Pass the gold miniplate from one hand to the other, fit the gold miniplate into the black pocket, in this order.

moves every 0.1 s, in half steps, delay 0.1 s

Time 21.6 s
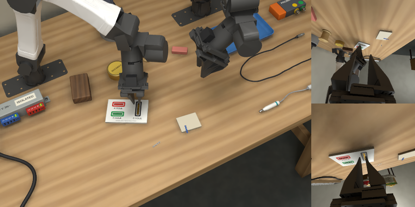C555 R475750427500588453599495489013 L521727436432572487524504403037

R400424533498500504508
R386450539
R388474537501502514507
R407484530501502514500
R433486524500502510508
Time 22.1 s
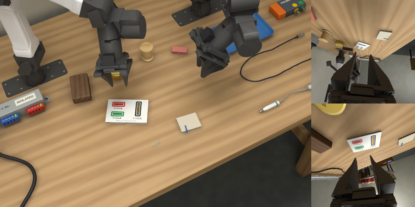C555 R462735432503588452599491490037 L521727436432572487524504403037

R452490516
hold
R476498505
hold
hold
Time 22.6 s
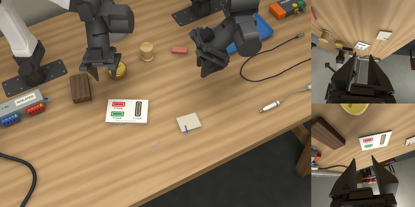C555 R455733435500588453599494489045 L521727436432572487524504403037

hold
hold
hold
hold
hold
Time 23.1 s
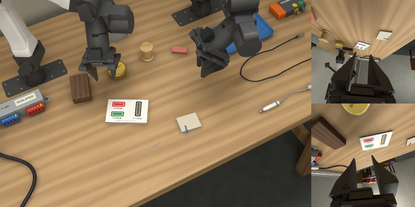C555 R454733435500588453599494489045 L521727436432572487524504403037

hold
hold
hold
hold
hold
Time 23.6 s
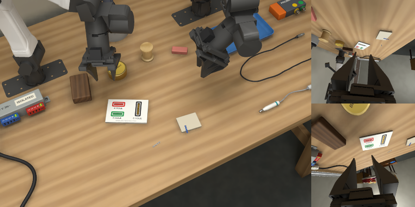C555 R454733435500588453599494489045 L521727436432572487524504403037

done
